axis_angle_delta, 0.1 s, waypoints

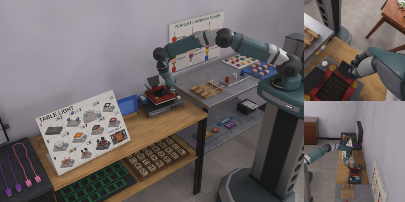R 425 -496 186, -20 -45 -87, 2 89 -46, 0, tips 16 41 124, 24 54 125, 7 53 125. Base. Camera 1295 674 1033, -45 -71 -54, -83 56 -3

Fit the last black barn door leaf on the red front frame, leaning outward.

position: 0.0 -0.1 -0.4; rotation: -0.43 0.86 -0.26 0.1; thumb: 0.1 1.3 -0.5; index: -0.1 -0.6 -0.2; middle: -0.1 -0.8 -0.4
base: 0.0 0.0 0.0
